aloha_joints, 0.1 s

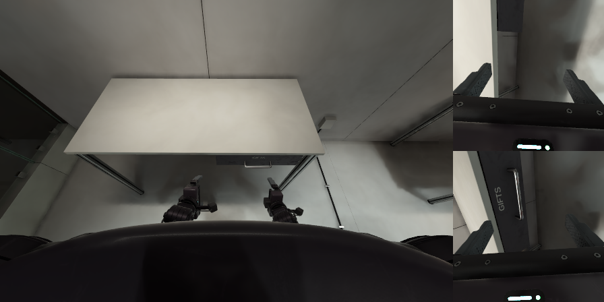R joints -30 33 -35 103 30 -20 -63, 359 -208 889, 76 0 -65, -65 0 -76, 110. L joints -34 31 -40 127 35 -43 -78, 324 112 993, 63 -12 -77, -77 0 -64, 110. Torso joints 944. Base. Head 0 58. Camera 120 0 1641, 53 0 -85, 0 -100 0
[-0.590, 0.533, -0.700, 2.224, 0.618, -0.756, -1.362, 1.00, -0.524, 0.575, -0.603, 1.793, 0.529, -0.341, -1.098, 1.00, 0.944, 0.000, 0.000, 0.000, 0.000, 1.013]

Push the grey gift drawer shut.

done
